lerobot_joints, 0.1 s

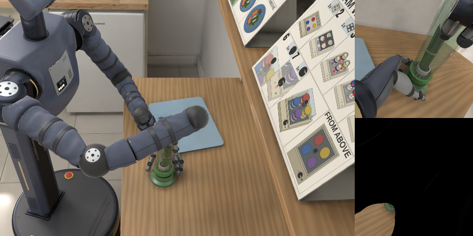R joints 80 19 -69 66 112 -110 -96, 521 -83 186, 0 0 -100, -87 50 0, 86, tips 15 -4 124, 24 97 126, 6 97 125, -10 40 66, -22 39 60. L joints 22 19 -52 105 6 -44 93, 520 -74 30, 15 -80 -57, -98 -18 0, 96, tips 15 10 124, 24 -102 126, 6 -104 125, -10 -40 66, -21 -39 60. Torso joints 726. Base. Camera 730 -928 1175, -14 70 -70, 96 27 7
{"right_j1.pos": 80.2, "right_j2.pos": 19.3, "right_j3.pos": -68.6, "right_j4.pos": 66.1, "right_j5.pos": 111.7, "right_j6.pos": -109.9, "right_j7.pos": -96.2, "right_grip.pos": 89, "right_thumb_x.pos": 15.2, "right_thumb_y.pos": -3.5, "right_thumb_z.pos": 124.5, "right_index_x.pos": 23.8, "right_index_y.pos": 97.2, "right_index_z.pos": 125.6, "right_middle_x.pos": 6.2, "right_middle_y.pos": 97.3, "right_middle_z.pos": 125.3, "right_ring_x.pos": -10.1, "right_ring_y.pos": 39.9, "right_ring_z.pos": 65.9, "right_little_x.pos": -21.6, "right_little_y.pos": 38.9, "right_little_z.pos": 59.7, "left_j1.pos": 22.4, "left_j2.pos": 18.9, "left_j3.pos": -51.6, "left_j4.pos": 104.6, "left_j5.pos": 6.1, "left_j6.pos": -44.0, "left_j7.pos": 93.3, "left_grip.pos": 100, "left_thumb_x.pos": 15.2, "left_thumb_y.pos": 9.7, "left_thumb_z.pos": 123.5, "left_index_x.pos": 23.9, "left_index_y.pos": -101.8, "left_index_z.pos": 125.6, "left_middle_x.pos": 6.3, "left_middle_y.pos": -103.6, "left_middle_z.pos": 125.4, "left_ring_x.pos": -9.9, "left_ring_y.pos": -40.4, "left_ring_z.pos": 66.1, "left_little_x.pos": -21.5, "left_little_y.pos": -38.7, "left_little_z.pos": 59.5, "t1.pos": 726.1, "forward.pos": 0.0, "left.pos": 0.0, "turn_left.pos": 0.0}

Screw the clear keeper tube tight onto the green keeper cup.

{"right_j1.pos": 80.7, "right_j2.pos": 19.6, "right_j3.pos": -69.7, "right_j4.pos": 66.1, "right_j5.pos": 112.5, "right_j6.pos": -109.3, "right_j7.pos": -96.5, "right_grip.pos": 90, "right_thumb_x.pos": 15.2, "right_thumb_y.pos": -3.7, "right_thumb_z.pos": 124.7, "right_index_x.pos": 23.8, "right_index_y.pos": 97.0, "right_index_z.pos": 125.6, "right_middle_x.pos": 6.2, "right_middle_y.pos": 97.3, "right_middle_z.pos": 125.3, "right_ring_x.pos": -10.2, "right_ring_y.pos": 40.0, "right_ring_z.pos": 66.2, "right_little_x.pos": -21.6, "right_little_y.pos": 38.9, "right_little_z.pos": 60.0, "left_j1.pos": 22.4, "left_j2.pos": 18.8, "left_j3.pos": -51.6, "left_j4.pos": 104.6, "left_j5.pos": 6.1, "left_j6.pos": -44.0, "left_j7.pos": 93.3, "left_grip.pos": 100, "left_thumb_x.pos": 15.1, "left_thumb_y.pos": 9.7, "left_thumb_z.pos": 123.5, "left_index_x.pos": 24.0, "left_index_y.pos": -103.6, "left_index_z.pos": 125.7, "left_middle_x.pos": 6.2, "left_middle_y.pos": -103.7, "left_middle_z.pos": 125.4, "left_ring_x.pos": -9.9, "left_ring_y.pos": -40.4, "left_ring_z.pos": 66.3, "left_little_x.pos": -20.8, "left_little_y.pos": -38.8, "left_little_z.pos": 58.7, "t1.pos": 726.2, "forward.pos": 0.0, "left.pos": 0.0, "turn_left.pos": 0.0}
